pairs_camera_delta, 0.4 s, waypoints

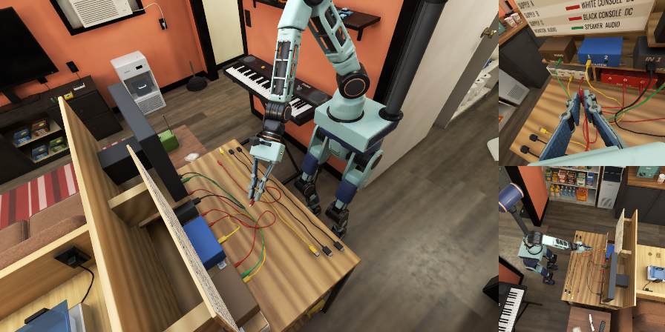R 18 93 799, -27 96 6, -88 -27 38, 10. Base. Camera 889, -11 -66 -74

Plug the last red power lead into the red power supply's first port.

position x=-34 y=+26 z=+69 rotation rx=+2.2 ry=+11.5 rz=+13.1 grip=-10
